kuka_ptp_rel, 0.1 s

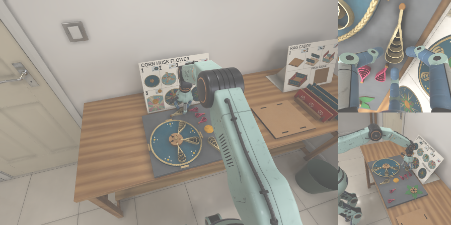R joints 6 58 58 1 56 4, 631 -73 52, 0 0 -100, 98 -19 0, 46, tips 0 -31 147, 27 16 147, -27 16 146. Torso joints 269. Base. Camera 47 188 755, 62 -19 -76, -29 -96 0

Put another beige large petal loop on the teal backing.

PTP_REL {A1 -0.03, A2 0.40, A3 -0.13, A4 -0.01, A5 -0.28, A6 0.04}
GRIP(46.6)
